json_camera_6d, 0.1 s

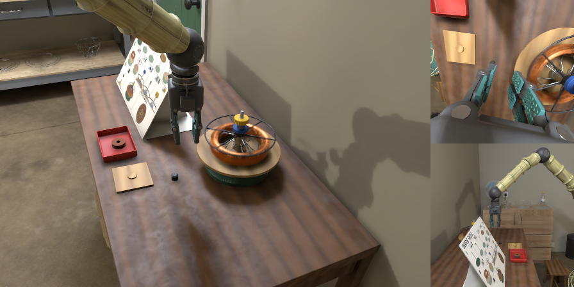R -75 -27 941, -3 80 61, 98 -8 16, 36. Camera 697, 4 -80 -60
{"arm": {"position": [-0.075, -0.027, 0.941], "rotation": [-0.176, -0.601, 0.780, 0.984, -0.081, 0.160], "gripper": 0.036}}

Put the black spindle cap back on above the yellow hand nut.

{"arm": {"position": [-0.099, 0.014, 0.960], "rotation": [-0.244, -0.594, 0.766, 0.969, -0.122, 0.214], "gripper": 0.036}}
